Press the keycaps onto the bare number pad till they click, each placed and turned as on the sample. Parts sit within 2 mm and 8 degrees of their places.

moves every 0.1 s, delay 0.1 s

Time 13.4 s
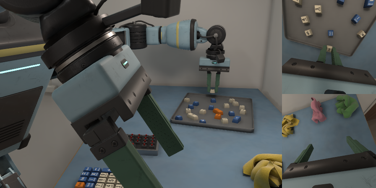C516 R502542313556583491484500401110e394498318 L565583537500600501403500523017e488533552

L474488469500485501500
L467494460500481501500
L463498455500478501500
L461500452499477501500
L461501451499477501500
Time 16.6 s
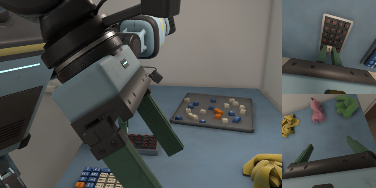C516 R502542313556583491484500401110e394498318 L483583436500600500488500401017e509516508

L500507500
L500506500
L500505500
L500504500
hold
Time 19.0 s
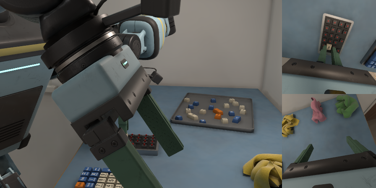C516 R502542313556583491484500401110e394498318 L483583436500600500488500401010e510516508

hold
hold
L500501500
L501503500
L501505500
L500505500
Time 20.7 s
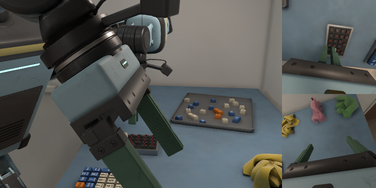C516 R502542313556583491484500401110e394498318 L491578443500600500475501403019e508517516

L546498538500523500500
L548500540500524500500
L549501540500524500500
L549501540500524500500e485510526
L549501540500523499500e486507522
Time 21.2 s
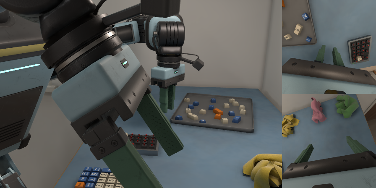C516 R502542313556583491484500401110e394498318 L516578464499600500438500422025e499525538

L549500540500524499500e489508517
L549500540500524499500e493506510
L549501540500524499500e495503507
R500501500 L549501540500524499500
L549504540500524499500
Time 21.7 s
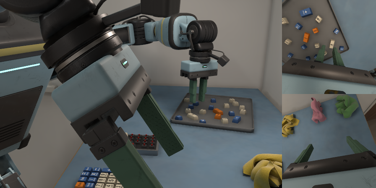C516 R502542313556583491484500401110e394498318 L542578486500600500410500456025e494528546

L550507539501523499500
L548511537501522499500
L543513533500521499500
L534513526500517499500
L525511519500512498500
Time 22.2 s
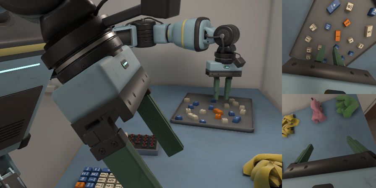C516 R502542313556583491484500401110e394498318 L566583506499600500400499494025e497529542

L515507510501507498500
L507504503501503499500
L503502499
hold
L500500500
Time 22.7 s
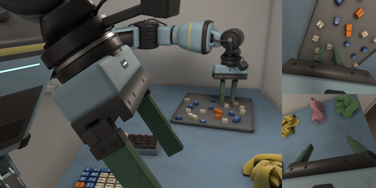C516 R502542313556583491484500401110e394498318 L572586510500600501400500504025e499530539

Re499500500 Le500496500
hold
hold
hold
L500502500
L500503500
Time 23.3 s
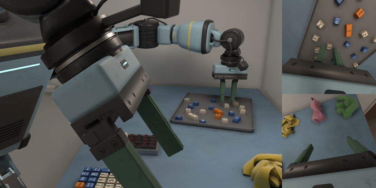C516 R502542313556583491484500401110e394498318 L572586510500600501400500503025e499529539

L499505500
L499508500
L500509500
L500508500
L500506500
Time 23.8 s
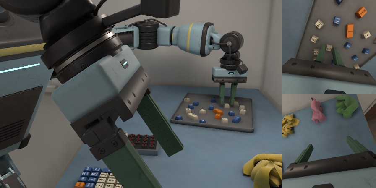C516 R502542313556583491484500401110e394498318 L572589510500600501400500503025e499530539

L500504500
hold
hold
L500500500500500500489
hold
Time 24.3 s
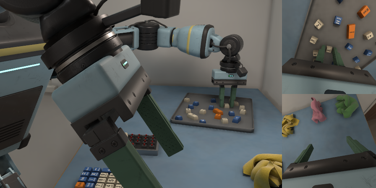C516 R502542313556583491484500401110e394498318 L572591510500600501400500503025e499531539

hold
L500500500500500500494
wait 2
L500495500
L500489500
L497480498
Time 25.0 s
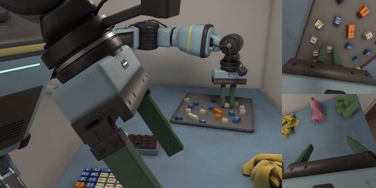C516 R502542313556583491484500401110e394498318 L572589510500600501400500503018e499531539

L493473495500501500500
L484474488
L475481480500501501500
L464490471
L455497465499501501500
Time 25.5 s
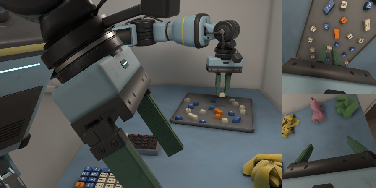C516 R502542313556583491484500401110e394498318 L563578503501600501400501505017e497528542

L450500462e490501512
L449500460500502501500e494498507
L449500459e499498501
L448500459500501501500e502497497
L448500460499501501500e505496493
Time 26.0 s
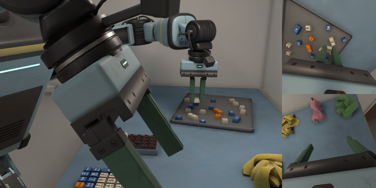C516 R502542313556583491484500401110e394498318 L537578482501600501400501507017e493528547

L448500460499502501500e508495489
L448501459500502501500e512492483
L449502459e515489477
L449503459500501501500e517487471
L449504460499502501500
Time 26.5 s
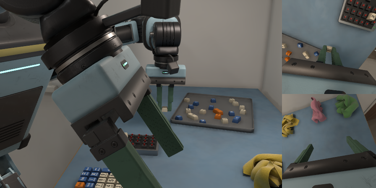C516 R502542313556583491484500401110e394498318 L510578461501600501400501509017e498525539

L451506462
L455508464500501501500
L464508471
L474507479e508492469
L485505488e504495482
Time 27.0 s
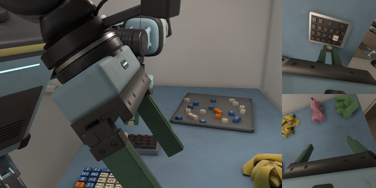C516 R502542313556583491484500401110e394498318 L487581443500600501401500512017e507520519

L493503494
hold
hold
L500500500
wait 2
L500501500
L500502500500501499500
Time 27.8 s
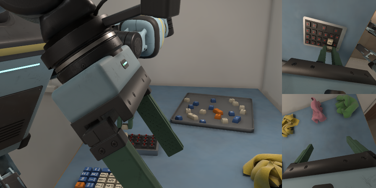C516 R502542313556583491484500401110e394498318 L484582440500600500401500512017e509518514

L500503500
L500504500
L500506501
L500507501
L500506500
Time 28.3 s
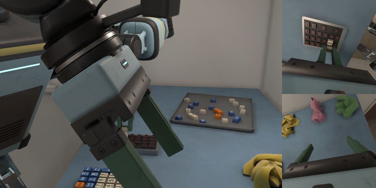C516 R502542313556583491484500401110e394498318 L484584441501600500401501513017e509519513

L500505499
L499504500
hold
hold
L500502500500500501515
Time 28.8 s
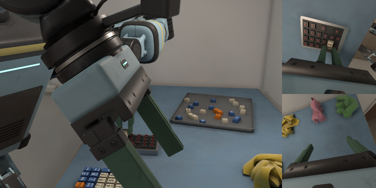C516 R502542313556583491484500401110e394498318 L484586441501600500401501513018e509520513

L500502500500500501505
hold
hold
L500500500
hold
L500498500
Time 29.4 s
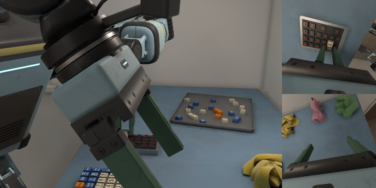C516 R502542313556583491484500401110e394498318 L484587441500600500401500512023e509521513

L500495500
L500493500
L500493500
L500494500
hold
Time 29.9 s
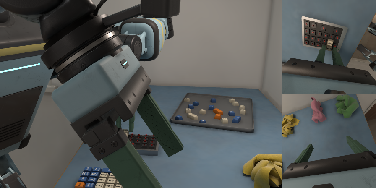C516 R502542313556583491484500401110e394498318 L484584441500600500401500513023e509520514

hold
hold
L500500500500500500477
hold
hold
hold
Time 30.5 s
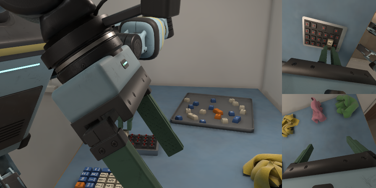C516 R502542313556583491484500401110e394498318 L484583441500600500401500512005e509519514

hold
hold
L500501500
L500502500
L500503500
L500504500
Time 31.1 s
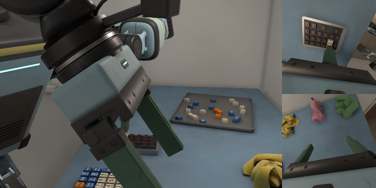C516 R502542313556583491484500401110e394498318 L484584441500600500401500512000e509520514

L500505501
L500504501
L500504500
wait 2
L500501501
L501498501
L505491505500503500500
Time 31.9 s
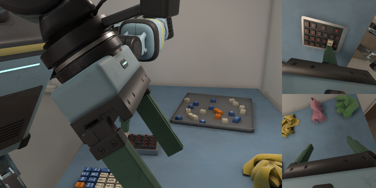C516 R502542313556583491484500401110e394498318 L484585441500600500401500512000e509520514

L512484510500506500540
L521484517500510500540e491497526
L530488523500515500540e488501533
L538494529500519500532
L544498534500521500500
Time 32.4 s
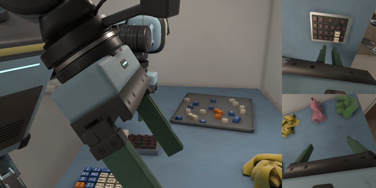C516 R502542313556583491484500401110e394498318 L492578448500600500404500527026e505519525

L546500537500523500500
L546503537500524500500
L547505536500524499500e485509524
L547508536501523499500
L544511534501522499500
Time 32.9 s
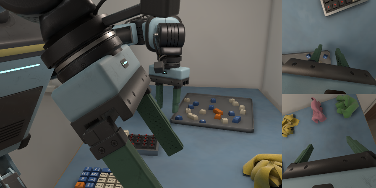C516 R502542313556583491484500401110e394498318 L517579467500600500423500564044e496527542

L538513530500519499500
L530512523500515499500
L521509516500511499500
L512506509500506499500
L506504503
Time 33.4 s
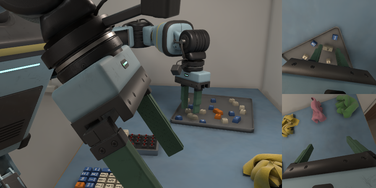C516 R502542313556583491484500401110e394498318 L535585482500600500447500585044e493531547

L502502500501501500500
hold
L499500500500500500500
hold
L500500500
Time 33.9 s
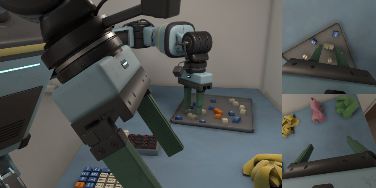C516 R502542313556583491484500401110e394498318 L537586483500600501449500586044e493531547

hold
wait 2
L500501499
L500503499500501500500
L500506499500502500500
L500508499500502500500
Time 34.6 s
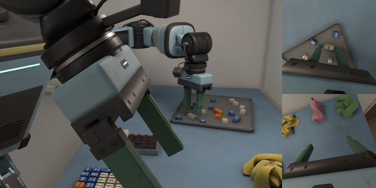C516 R502542313556583491484500401110e394498318 L537587482500600500450500586044e493531547

L500509499
L500509500
L500507500
hold
L500501500
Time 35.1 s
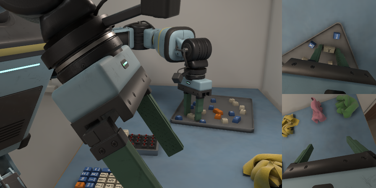C516 R502542313556583491484500401110e394498318 L537591482500600501451500587044e493532547

L500501500500500500489
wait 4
L500500500500500500495
hold
hold
L500494500
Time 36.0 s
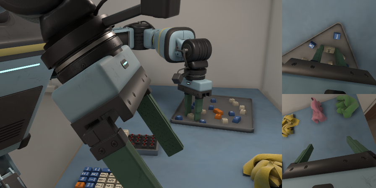C516 R502542313556583491484500401110e394498318 L537591482500600501451500587036e494532547

L500488500
L497479498500501500500
L492472495500502500500e500491498
L483474487500505500500e501490497
L473482480501509500500e503493496
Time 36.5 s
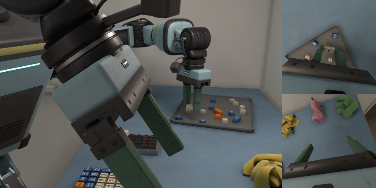C516 R502542313556583491484500401110e394498318 L534581480501600500453500588036e493530547

L461491472501513500500e506493491
L453496465500515500500
L449499462500516501500
L447501461500516501500
L447503460500516501500e518487468
